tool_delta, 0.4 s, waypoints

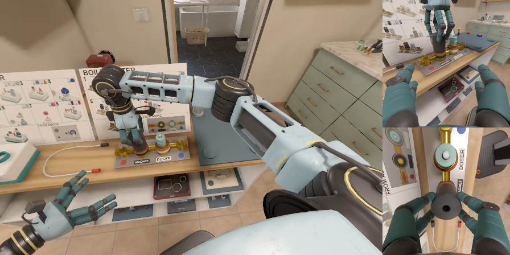R -202 426 331, 0 100 0, 14 0 -99, 36, tips 19 -26 130, 19 26 130, -19 28 131, -19 -27 131. L -279 447 148, 50 31 81, 85 0 -52, 112, tips 19 66 131, 19 -66 131, -19 -66 131, -19 66 131. Base. Head -27 49. Camera 546, 0 75 66, 100 0 0

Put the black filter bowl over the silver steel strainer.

R499500501499500612485t499509498i502483495m502483495r502518495 L500500500 B500500500
